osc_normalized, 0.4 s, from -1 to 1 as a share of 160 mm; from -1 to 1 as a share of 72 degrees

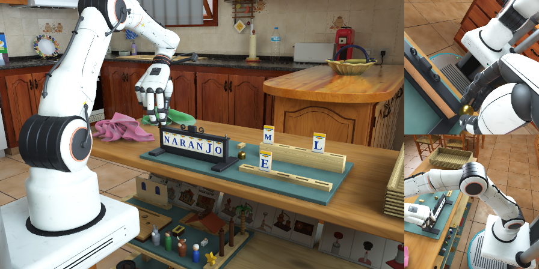R 544 122 129, 1 -1 -100, -95 -31 0, 15, tips 21 46 176, 34 82 178, 9 83 178, -15 60 80, -31 60 72. Camera -350 -650 425, 79 54 -29, 56 -83 -1

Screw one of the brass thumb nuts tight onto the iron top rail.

[0.004, 0.002, -0.002, -0.001, 0.005, -0.539, 0.99, 0.009, 0.004, 0.001, 0.000, 0.000, 0.000, 0.001, -0.009, -0.004, 0.000, 0.000, 0.000, 0.000, 0.000, 0.000]
